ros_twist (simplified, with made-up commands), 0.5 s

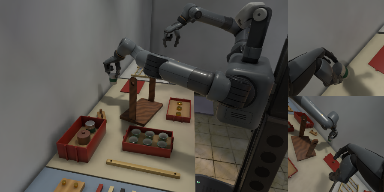R 481 -281 335, 0 0 -100, 88 48 -1, 28, tips 17 16 123, 26 77 125, 6 44 75, -13 41 67. L 746 -42 169, 1 0 -100, -100 2 -1, 23, tips 16 -20 124, 26 -73 125, 6 -45 63, -14 -43 56. Base. Camera 112 943 636, 35 -81 -46, -91 -41 4

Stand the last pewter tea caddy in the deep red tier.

right_twist: {linear: {x: 0.000, y: 0.000, z: 0.000}, angular: {x: 0.00, y: 0.00, z: 0.00}}
right_gripper: {position: 0.029}
right_thumb: {thumb_x: 0.000, thumb_y: 0.000, thumb_z: 0.000}
right_index: {index_x: 0.000, index_y: 0.000, index_z: 0.000}
right_middle: {middle_x: 0.000, middle_y: 0.000, middle_z: 0.000}
right_ring: {ring_x: 0.000, ring_y: 0.000, ring_z: 0.000}
left_twist: {linear: {x: -0.044, y: 0.180, z: 0.144}, angular: {x: 0.00, y: 0.00, z: 0.00}}
left_gripper: {position: 0.008}
left_thumb: {thumb_x: 0.000, thumb_y: 0.000, thumb_z: 0.000}
left_index: {index_x: 0.000, index_y: 0.000, index_z: 0.000}
left_middle: {middle_x: 0.000, middle_y: 0.000, middle_z: 0.000}
left_ring: {ring_x: 0.000, ring_y: 0.000, ring_z: 0.000}
cmd_vel: {linear: {x: 0.000, y: 0.000}, angular: {z: 0.000}}
